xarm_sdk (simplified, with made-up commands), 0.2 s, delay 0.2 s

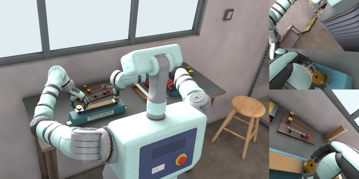R 530 -101 942, 0 0 -100, 88 -48 0, 39, tips 13 13 105, 18 65 105, 3 65 105. L 524 110 942, 0 0 -100, 48 88 0, 40, tips 13 -13 104, 18 -65 106, 4 -66 105. Base. Camera -503 450 1787, 70 -45 -56, -49 -87 9
right.set_servo_cartesian([529.8, -100.6, 942.2, -179.9, 0.2, 61.5])
right.set_gripper_position(412)
right.move_thumb(12.9, 13.5, 104.7)
right.move_index(17.7, 65.1, 105.2)
right.move_middle(3.0, 65.1, 104.8)
left.set_servo_cartesian([524.0, 110.3, 941.9, -179.8, 0.2, 151.5])
left.set_gripper_position(417)
left.move_thumb(12.6, -13.4, 104.4)
left.move_index(17.8, -65.3, 105.5)
left.move_middle(3.8, -65.8, 105.2)
base.move(0.0, 0.0, 0.0)

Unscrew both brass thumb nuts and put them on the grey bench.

right.set_servo_cartesian([530.9, -100.6, 941.9, -179.8, 0.3, 61.8])
right.set_gripper_position(384)
right.move_thumb(12.8, 16.5, 104.8)
right.move_index(17.7, 62.6, 105.2)
right.move_middle(3.0, 63.1, 104.8)
left.set_servo_cartesian([524.6, 109.9, 941.6, -179.8, 0.1, 151.7])
left.set_gripper_position(391)
left.move_thumb(12.7, -15.9, 104.4)
left.move_index(17.8, -62.4, 105.5)
left.move_middle(3.8, -63.3, 105.2)
base.move(-0.1, 0.0, 0.0)
